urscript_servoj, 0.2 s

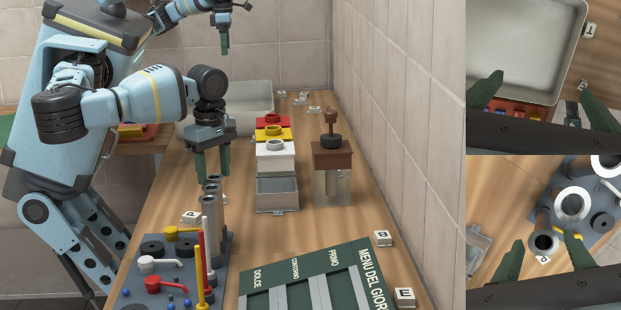R joints 104 88 -76 119 -89 93 -103, 378 -449 166, 0 0 -100, -72 -70 0, 56. L joints 121 78 -71 117 104 -112 41, 383 404 291, 0 0 -100, -2 -100 0, 110. Torso joints 424. Base. Camera 481 -1792 684, -4 94 -33, 100 2 -6
servoj([1.8090, 1.5350, -1.3181, 2.0846, -1.5482, 1.6249, -1.7938]) # right
rq_move(124) # right
servoj([2.1142, 1.3598, -1.2314, 2.0421, 1.8114, -1.9557, 0.7184]) # left
rq_move(0) # left
set_torso([0.424])
set_base([0.000, 0.000, 0.0000])

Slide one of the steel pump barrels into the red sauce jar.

servoj([1.8088, 1.5328, -1.3177, 2.0862, -1.5521, 1.6291, -1.7904]) # right
rq_move(211) # right
set_base([0.000, 0.000, 0.0001])
